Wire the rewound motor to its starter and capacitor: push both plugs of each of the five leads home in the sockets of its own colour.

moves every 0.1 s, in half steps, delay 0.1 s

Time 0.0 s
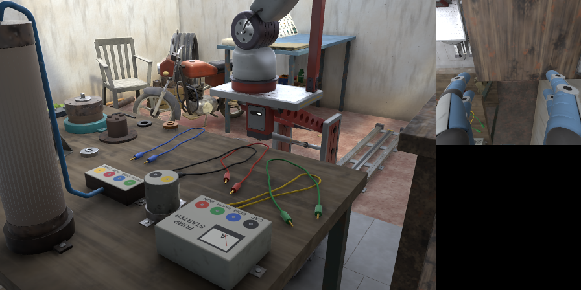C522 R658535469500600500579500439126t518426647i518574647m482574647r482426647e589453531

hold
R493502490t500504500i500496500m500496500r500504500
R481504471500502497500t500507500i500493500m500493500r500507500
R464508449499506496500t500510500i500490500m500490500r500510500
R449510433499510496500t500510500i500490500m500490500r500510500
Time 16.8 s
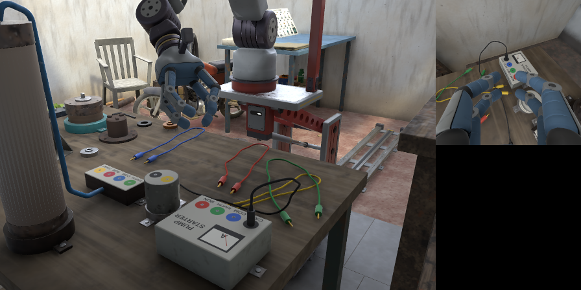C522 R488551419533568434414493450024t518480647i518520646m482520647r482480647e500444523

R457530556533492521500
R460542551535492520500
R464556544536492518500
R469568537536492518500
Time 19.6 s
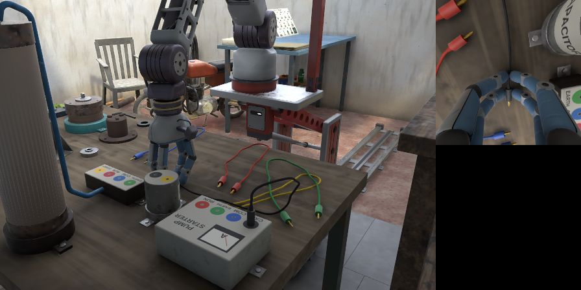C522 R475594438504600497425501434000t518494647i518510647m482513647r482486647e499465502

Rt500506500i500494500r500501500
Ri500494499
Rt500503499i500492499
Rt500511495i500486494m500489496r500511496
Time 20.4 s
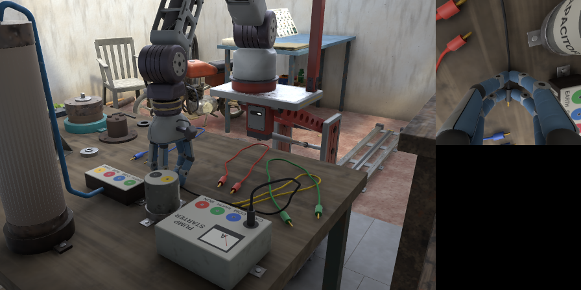C522 R475594438504600497425501434000t518497648i518507647m482511646r482489646e499464502

Rt500534474m500457467r500543467
hold
R500496500
R500486500
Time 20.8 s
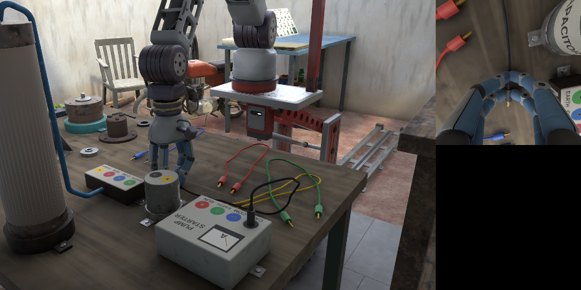C522 R475594438504600497425501434000t518498647i518507647m482510645r482490645e499464502

R497468500494502497500
R497452500489504491500
R496442501481506482500
R496440501474506478500
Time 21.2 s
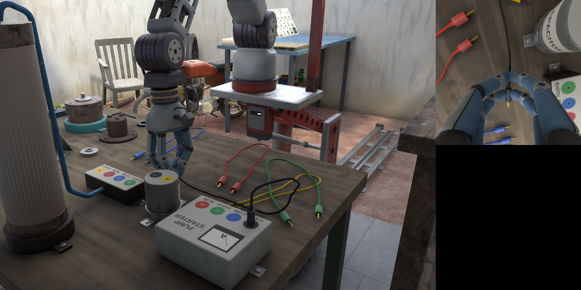C522 R475585438510599489423500436000t518498647i518507647m482510645r482490645e498459507

R491438503470508476500
R494440500470510476500
R493440498470510476500
R494442497468510478500
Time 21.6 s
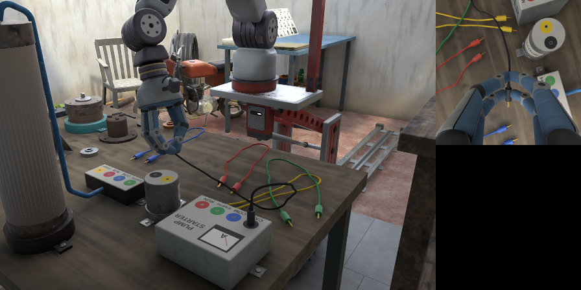C522 R474572437524592467419500441000t518498647i518507647m482510645r482490645e495451517

R493442496467512479500
R496444493467512479500
R495446488465512480500
R494448481464512482500
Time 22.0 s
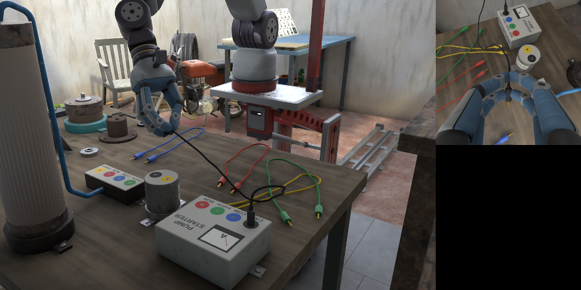C522 R473562436531579448415498447000t518498647i518507647m482510645r482490645e493447524

R492456474464510482500
R491464467464510482500
R492478461465510480500
R492488456465510480500
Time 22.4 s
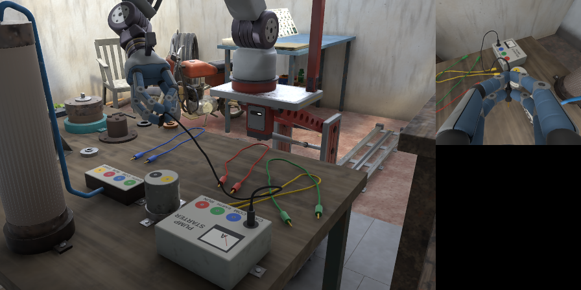C522 R471552428535556425410497456000t518498647i518507647m482510645r482490645e489447526

R492502450464508482500
R493510452464510482500
R493522454464510482500
R496528457465510483500
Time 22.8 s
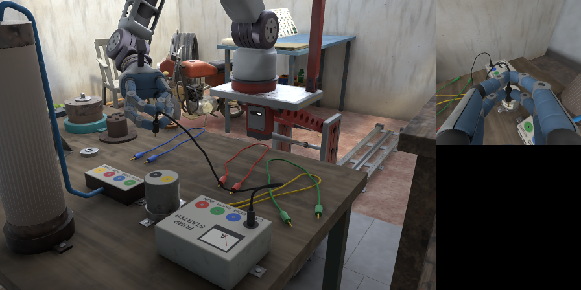C522 R470552419535535413408498462000t518498647i518507647m482510645r482490645e484454520

R499538463465512483500
R502544470465514483500
R501544480469514485500
R500534489474514489500
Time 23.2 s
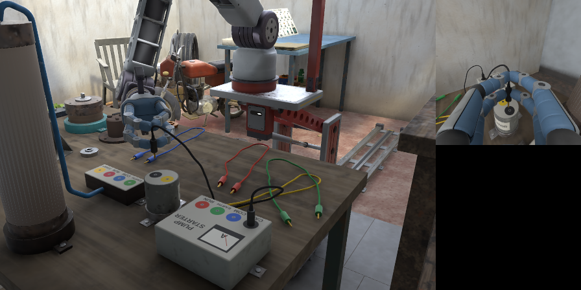C522 R469560412530509405405500470000t518498647i518507647m482510645r482490645e479469510

R502518496483510494500
hold
hold
hold
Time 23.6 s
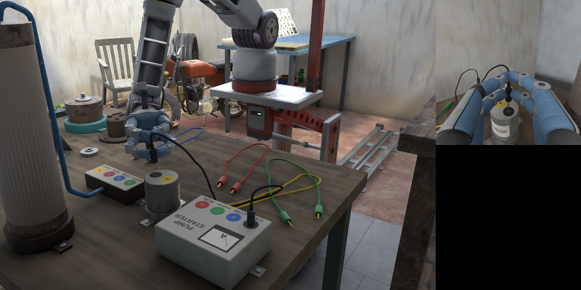C522 R469563411525498403403501475000t518498647i518507647m482510645r482490645e477478504

hold
hold
R500502500499500501500
R500508503
R500514503498500504500
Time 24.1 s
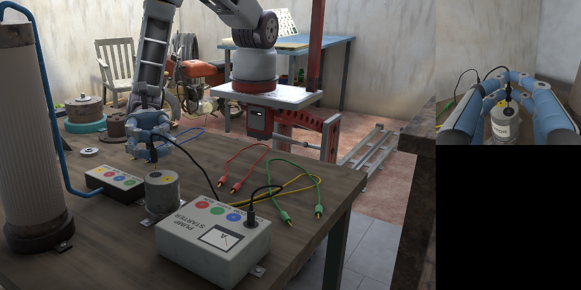C522 R469563411525498403403500475000t518498647i518507647m482510645r482490645e477479504

R501514501
R500514500
R501514501
R500516503
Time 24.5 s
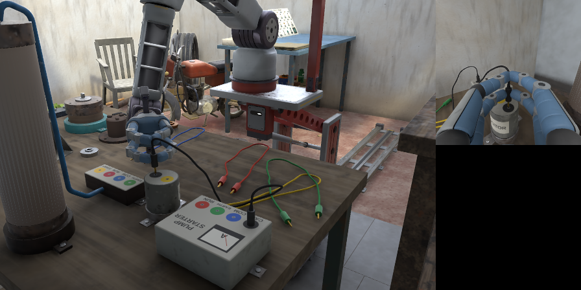C522 R469565411525498403403498475000t518498647i518507647m482510645r482490645e477480503

R500516503
R500520503
R500526503
R500528503
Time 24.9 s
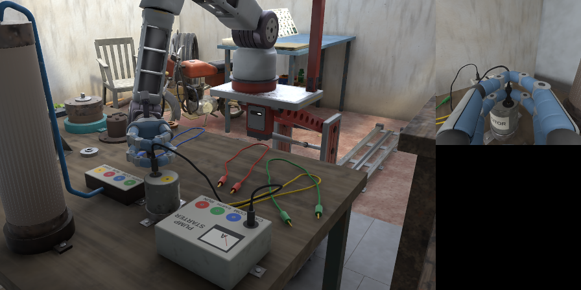C522 R469569412525497403403498475000t518498647i518507647m482510645r482490645e476484502

R500534503
R500538503
R500530503m500457467
R500530503
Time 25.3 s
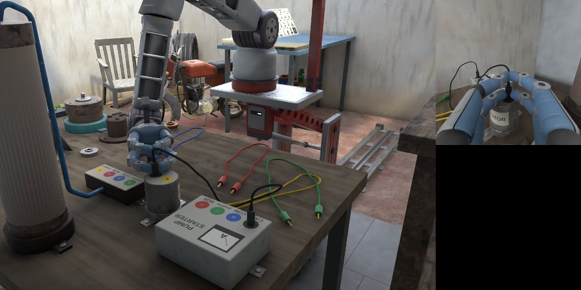C522 R469570412525496403403498475000t518498647i518507647m482510645r482489645e475486501

hold
hold
R501518501
R501506501
R501502501
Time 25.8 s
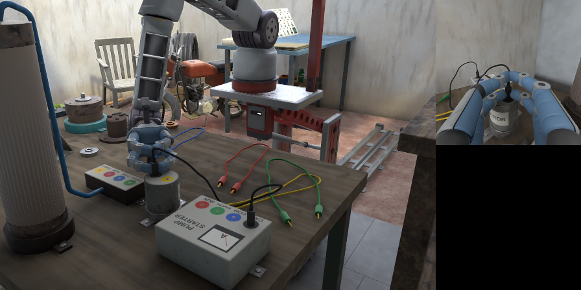C522 R469570412525496403403498475000t518498647i518507647m482510645r482490645e475485502

R500498500
hold
hold
R500504500500500500500
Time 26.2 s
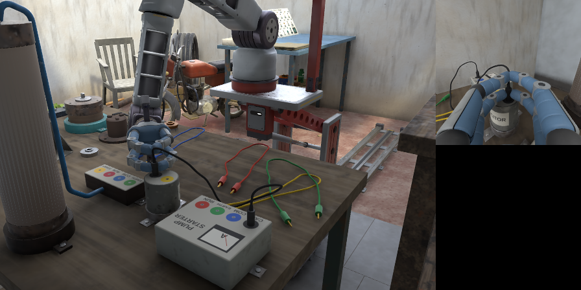C522 R469570412525498403403498475000t518498647i518507647m482510645r482490645e475484502

R500508500t501533475i500454462m500457468r500542468
R500508500500500500500t501523484i500465475m500467479r500533479
Rt501501495i500490492m500490494r500511494
Rt500484500i500510500m500508501r500493501
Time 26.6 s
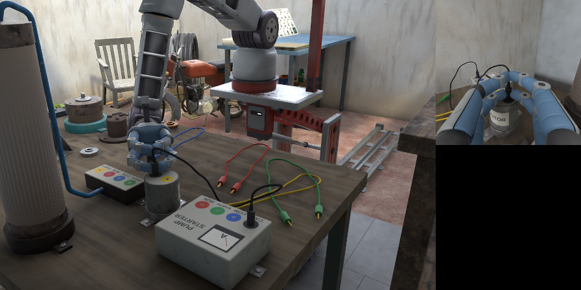C522 R469570412525497403403498475000t518498647i518507647m482510646r482489645e475485502

Rt500482500i500514500m500510501r500490501
Rt500485501m500511501r500490501
Rt500493500i500508501m500507501r500493501
Rt500499500m500502500r500498500
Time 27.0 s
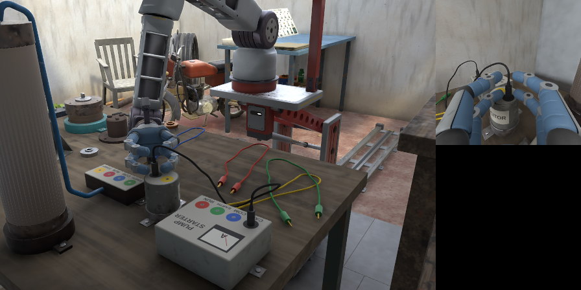C522 R469571412525497403403498475023t518480646i518518646m482520646r482480646e475485502

hold
R500498500m500499500r500501500
hold
R500498500
R500498503
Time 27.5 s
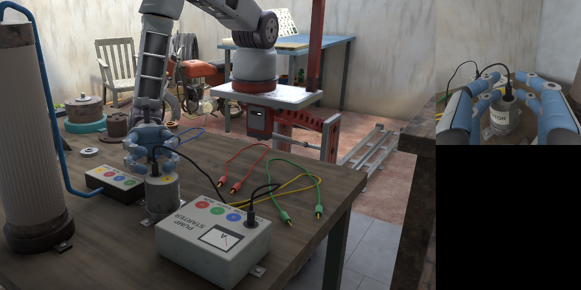C522 R469571412525497403403498475024t518480646i518520646m482521646r482479647e475485502

R497496511501502499500
R495492521
R492484529503504497500
R490476534
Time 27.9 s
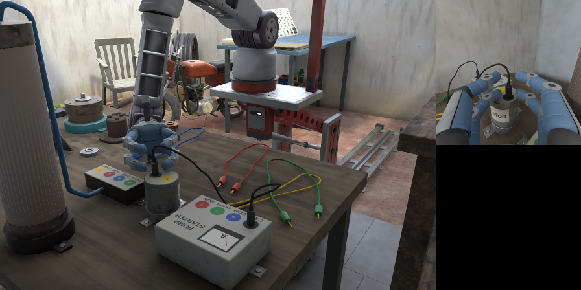C522 R469570414524498403403499476024t518480646i518520646m482520646r482480647e475483503

R490468534501496507500
R492462529499486517500
R494456522496478523500
R495456518495472527500
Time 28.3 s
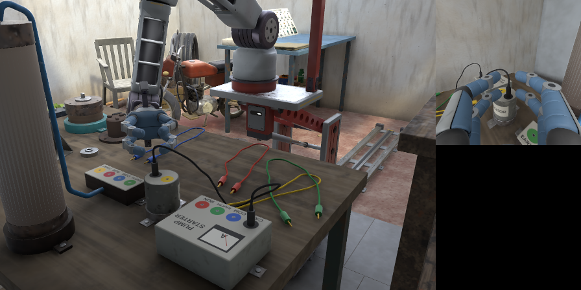C522 R467563421528500404404493472024t518480646i518520646m482520646r482480647e473474510

R499454514493470531500
R504454510493472531500
R517458503492472529500
R527464500493472528500
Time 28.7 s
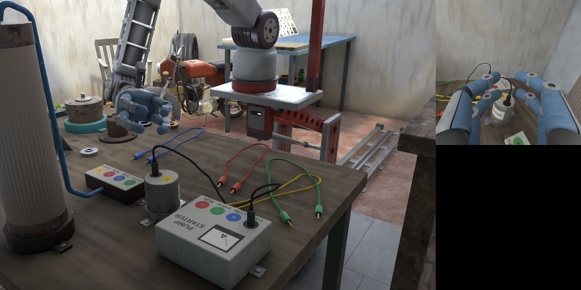C522 R468553424547504412416472454024t518480646i518520646m482520646r482480647e472469515

R536470494493470528500
R540476490493470528500
R544484486495468527500
R547486486495468527500
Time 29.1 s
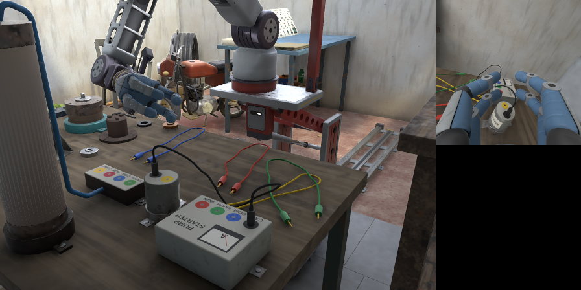C522 R476548423563511423435454440024t518480646i518520646m482520646r482480647e476466515

R544490486495470527500
R544492486492470527500
R544494483492470527500
R546496485495468527500
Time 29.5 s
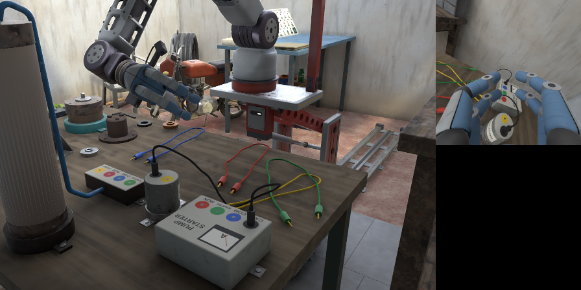C522 R484546421574521436456442431024t518480646i518520646m482520646r482480647e479465513

R546496485495470527500
R544496483493470528500
R546498482492470527500
R547500483492470527500
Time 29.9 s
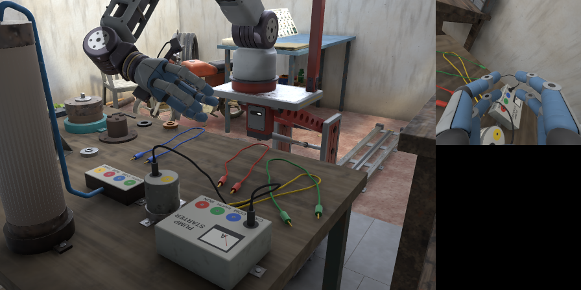C522 R495546417581535454488433427024t518480646i518520646m482520646r482480647e486465508

R546502485492470527500
R544500483493470528500
R546504482493472528500
R546508482493472528500
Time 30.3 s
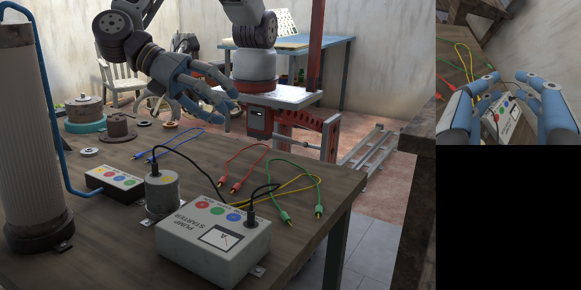C522 R504546414582549470517429431024t518480646i518520646m482520646r482480647e492466504

R544510483493470528500
R543514485493470528500
R544516486490472528500
R542520486490472528500
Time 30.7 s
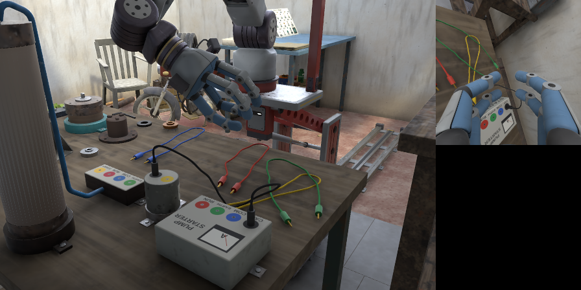C522 R513549411575564483544432441024t518480646i518520646m482520646r482480647e500467499

R540524484493472528500
R536528486495472530500
R534532487495472530500
R532534490492472529500
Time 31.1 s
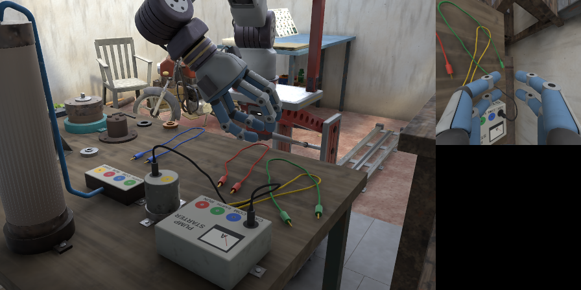C522 R521555408563578494568442456024t518480646i518520646m482520646r482480647e508470495

R529538490492470529500
R527538491495470530500
R522544491495472530500
R519544494495472530500
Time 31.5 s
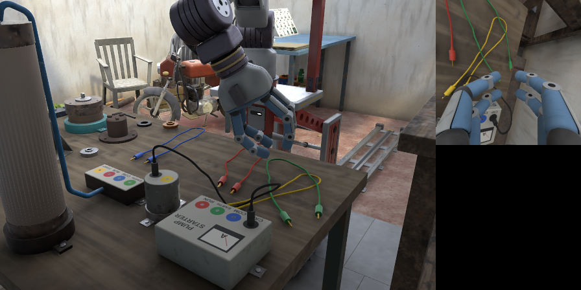C522 R526563406546589502586456475024t518480646i518520646m482520646r482480647e516473491

R516544494495472530500
R513546493496470528500
R510546496496470528500
R509548497496470528500
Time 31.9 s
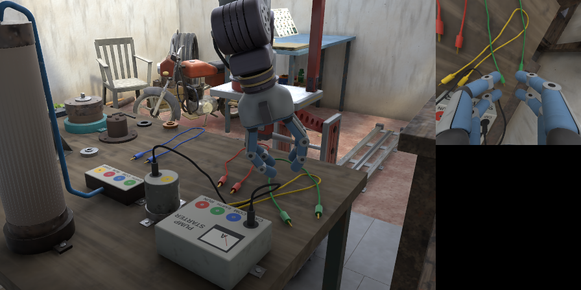C522 R528571405528596506596472492024t518480646i518520646m482520646r482480647e521476488

R506548497496470528500
R504548496498470527500
R503542497498472524500
R501534499498478518500
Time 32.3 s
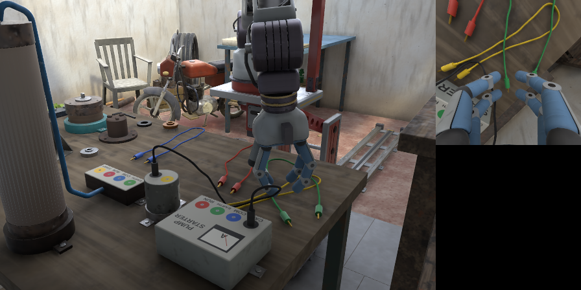C522 R529583405505599509598493517024t518480646i518520646m482520646r482480647e530482485

R500518500500486511500
hold
hold
hold
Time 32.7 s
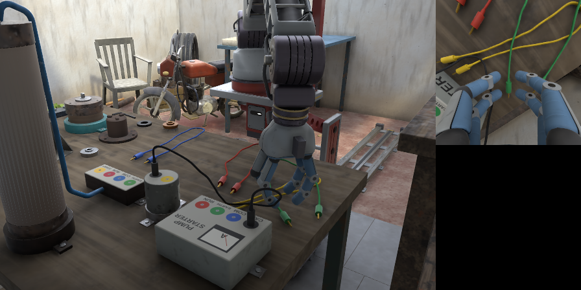C522 R529586404498600508597500525024t518480646i518520646m482520646r482480647e532483485

hold
R501520501496504498500
R500536503493506498500t500501500i500499500m500499500r500502500
R500540503493506498500t500504500i500495500m500495500r500505500
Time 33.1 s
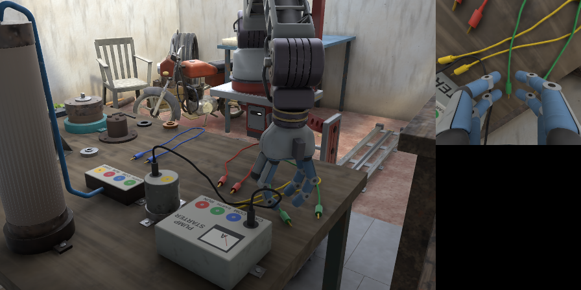C522 R529590405499600506597500523023t518480646i518520646m482520646r482480647e531483485

R500530500t500504500
R500520500500500500500t500504500i500495500m500495500r500505500
R500512500t500504500i500495500m500495500r500505500
Rt500504500i500495500m500495500r500505500
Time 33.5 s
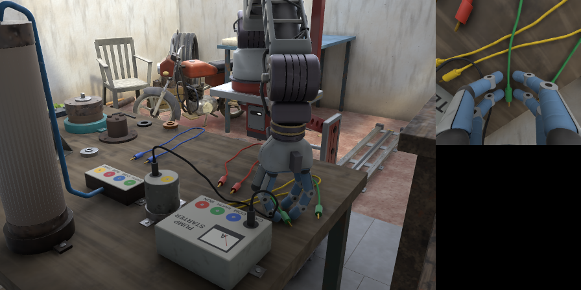C522 R529594405499600505598500522013t518485646i518514647m482515646r482485646e531484484

Rt500504500i500495500r500505500
Rt500504500i500495500m500495500r500505500
Rt500504500i500495500m500499500r500501500
Rt500504500i500495500m500500499r500500499
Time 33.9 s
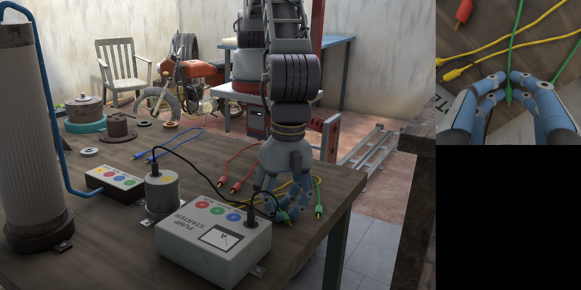C522 R529594404499600504598500522003t518490646i518509647m482513647r482487647e531484484

Rt500504501i500495500m500500499
Rt500504500i500494500
Rt500505500i500494500m500501501r500499501
Rt500507499i500493499
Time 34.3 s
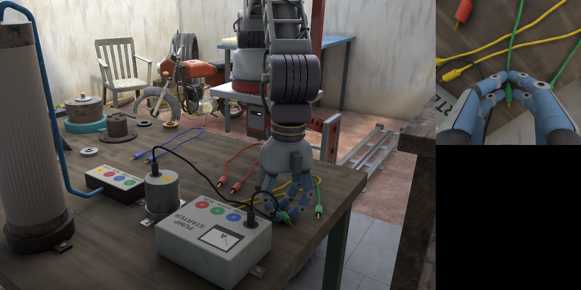C522 R529594405499600505598500522000t518492648i518506648m482514646r482486646e531484484

Rt500503499i500495498m500499500r500501500
R499506501t500517491i500476487m500480491r500520491
Rt500529481i500460471m500463477r500537477
Rt500536474i500452458m500455466r500545466
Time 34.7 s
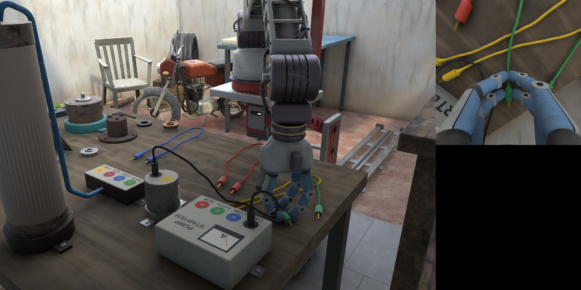C522 R529594405499600505598500522000t518495647i518504647m482511646r482489646e531485484

Rm500456467
Rr500543468
hold
hold
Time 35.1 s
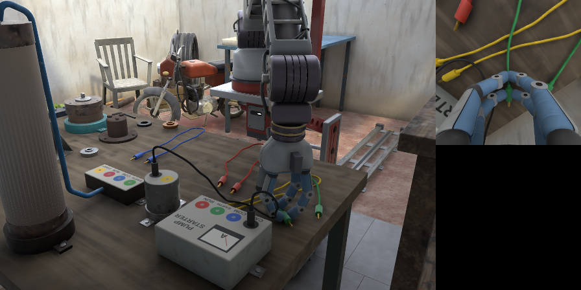C522 R529594405499600505597500522000t518495646i518504647m482511645r482490645e531485484

R500498500
R500490500
R500474500500496503500
R500456500500490508500t500531479i500457465m500461473r500539473
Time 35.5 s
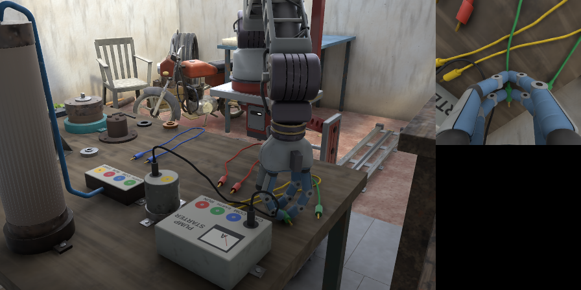C522 R529592405498600505597501523000t518495646i518504647m482510645r482490645e531483484

R497440500501482516500t500527483i500461471m500465478r500534479
R494430500503476521500t500524486i500466477m500470483r500529483
R493424501505472526500t500520489i500471482m500475487r500524488
R489424502506472530500t500515492i500476487m500481491r500518492
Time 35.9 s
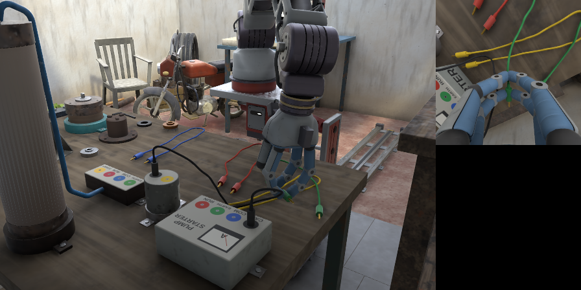C522 R528578405484599505592513538000t518495647i518504648m482511646r482490645e535477488

R481426504505474531500
R476428506503476533500t500516492i500475486m500480491r500520491
R470432509504478534500t500517491i500474484m500478489r500521489
R467436509504478534500t500518490i500472483m500477488r500522488
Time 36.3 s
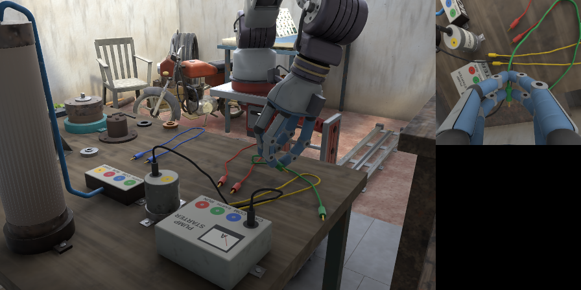C522 R522563406461592503578531554000t518495647i518505648m482511646r482489646e540470492

R457444510504478534500t500519490i500471483m500476488r500523488
R450446514504478534500t500520489i500470482m500475487r500524487
R444456514506480536500t500521489i500469481m500474486r500525487
R440462515506480536500t500522488i500468480m500472485r500526486
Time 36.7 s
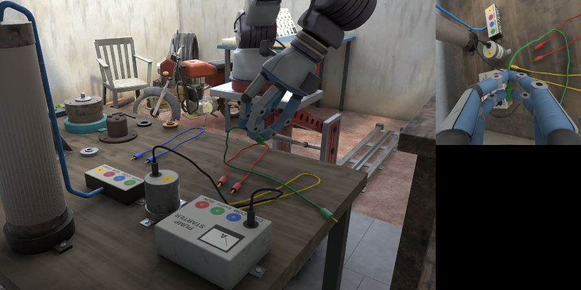C522 R512551408440580499560545566000t518495647i518505648m482511646r482490646e541464496

R437474515509480536500t500522487i500467478m500471483r500528484
R434478517509478536500t500523486i500466477m500470483
R431488517509478533500t500524486i500465476m500470482r500530483
R430490519510478532500t500521488i500468480m500473485r500526486
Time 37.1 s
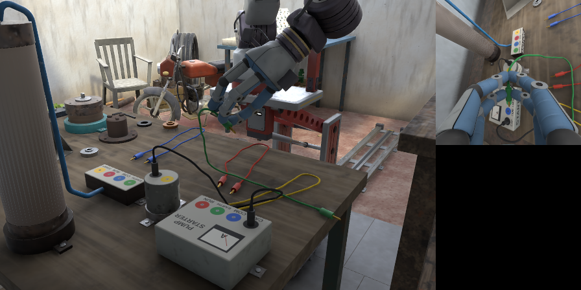C522 R498546412423564492536553577000t518495647i518505648m482511646r482490646e539460499

R429496517513478532500t500517491i500474485m500479489r500520490
R430500516513476532500t500512494i500480490m500485493r500514494
R431504517514476530500t500508497i500487494m500492497r500508497
R430508519514476530500t500508497r500507497
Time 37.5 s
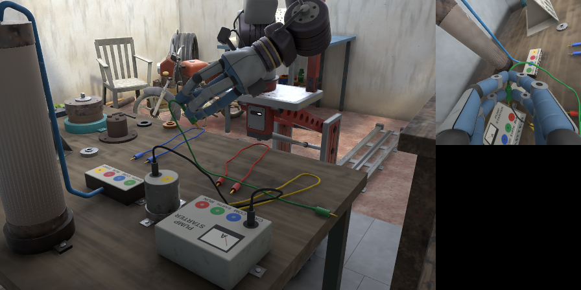C522 R483546415413547484511550586000t518495647i518505648m482511646r482489646e535458500

R431512517516478529500t500509496i500486493m500490496r500509496
R431518517516478529500t500510495i500484492m500489495r500511495
R433524516519478529500t500511495i500483492m500487495r500512495
R436530516519478529500t500512494i500481490m500486494r500513494
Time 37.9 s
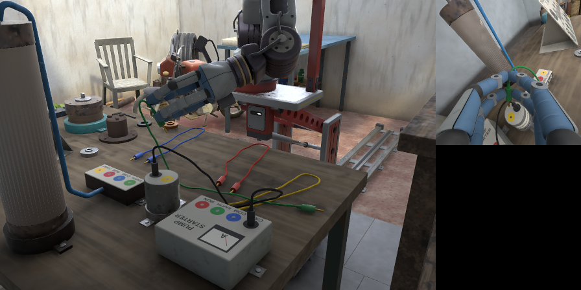C522 R468549419409532474488538592000t518494647i518505648m482512646r482489646e529459499

R443540515519480529500t500513494i500480490m500485494r500515494
R449550515519478529500t500514493i500479489m500484493r500516493
R457558513519478529500t500515493i500478488m500483492r500517493
R466564510517476528500t500515492i500477487m500481491r500518492
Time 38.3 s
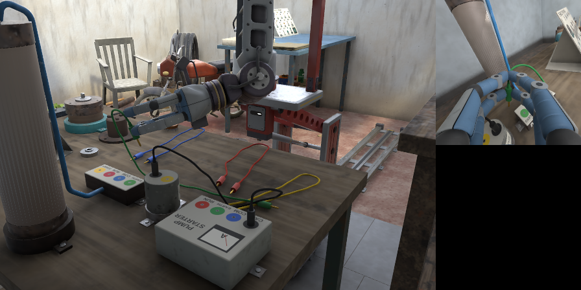C522 R458558422408517464467521592000t518495647i518505648m482511646r482489646e522467494

R477568508516474526500t500514493i500479488m500484492r500515493
R486566508513472526500t500509496i500486493m500491496r500509496
R494556505509472524500t500507497i500487494m500492497r500507497
R497540506505474520500i500487494
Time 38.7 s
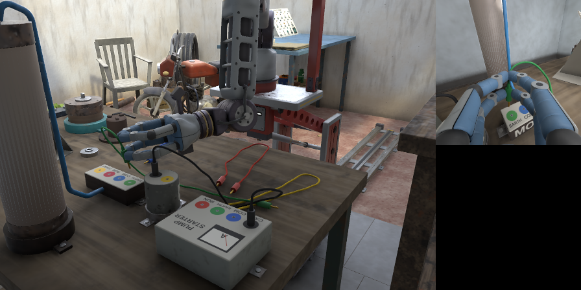C522 R455571423415506448448504585000t518494647i518505648m482512646r482489646e515478488

R500522503502482511500
R500510500501492504500t500509496i500486493m500490496r500509496
Rt500510496i500484493m500489496r500510496
R500498500t500511495i500483492m500488495r500512495
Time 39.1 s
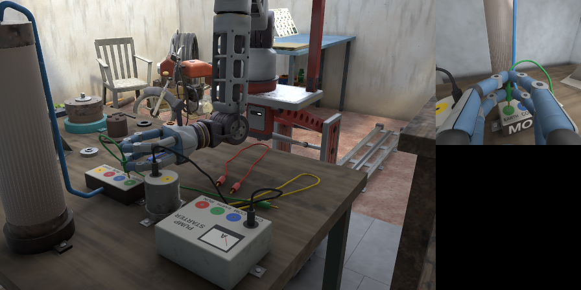C522 R455573423419502441441500581000t518494647i518505648m482512646r482489646e512482487

Rt500512494i500482491m500486494r500513495
Rt500513494i500480490m500485493r500514494
Rt500510495i500484492m500489495r500511496
Rt500508497i500487494m500492497r500507497
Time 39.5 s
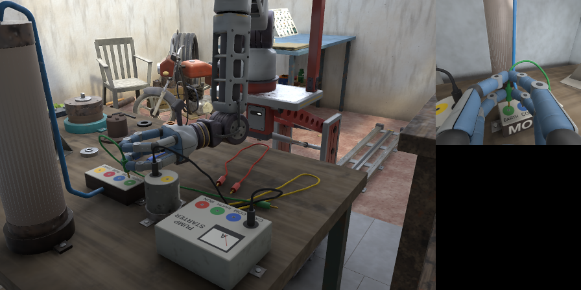C522 R455573423419502441441500581000t518495647i518505648m482511646r482489646e512482487

hold
R501504499
R501510499t500508496
R501514499
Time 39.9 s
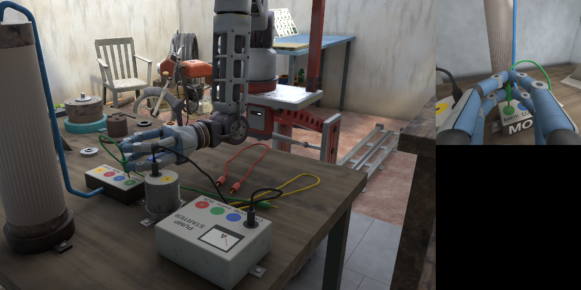C522 R455574423419502441441500581000t518494648i518505648m482512646r482488646e512482487

R500514500r500508497
R501514501
R503512503
R504508502
